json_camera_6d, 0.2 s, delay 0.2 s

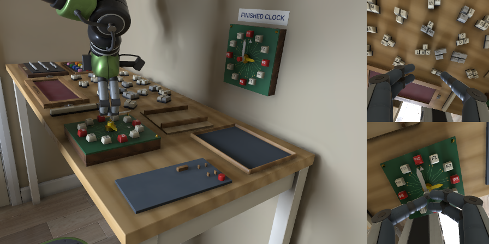R -175 -20 660, -5 93 36, 37 36 -86, 2, tips 0 -10 129, 12 11 131, -12 6 129. L -279 -239 1030, -6 93 36, 77 27 -58, 50, tips 0 34 145, 12 -34 146, -12 -33 147. Base. Camera 1129, 6 -93 -37
{"right": {"position": [-0.175, -0.020, 0.660], "rotation": [0.927, -0.089, 0.365, 0.372, 0.358, -0.857], "gripper": 0.002, "thumb": [0.000, -0.010, 0.129], "index": [0.012, 0.011, 0.131], "middle": [-0.012, 0.006, 0.129]}, "left": {"position": [-0.279, -0.239, 1.030], "rotation": [0.635, -0.249, 0.732, 0.771, 0.273, -0.576], "gripper": 0.050, "thumb": [0.000, 0.034, 0.145], "index": [0.012, -0.034, 0.146], "middle": [-0.012, -0.033, 0.147]}, "base": [0.000, 0.000, 0.000]}

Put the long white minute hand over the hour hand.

{"right": {"position": [-0.175, -0.010, 0.664], "rotation": [0.934, -0.084, 0.346, 0.352, 0.358, -0.865], "gripper": 0.000, "thumb": [0.000, -0.008, 0.128], "index": [0.012, 0.007, 0.129], "middle": [-0.012, 0.006, 0.129]}, "left": {"position": [-0.278, -0.239, 1.030], "rotation": [0.634, -0.248, 0.732, 0.771, 0.274, -0.575], "gripper": 0.050, "thumb": [0.000, 0.034, 0.145], "index": [0.012, -0.034, 0.146], "middle": [-0.012, -0.034, 0.147]}, "base": [0.000, 0.000, 0.000]}
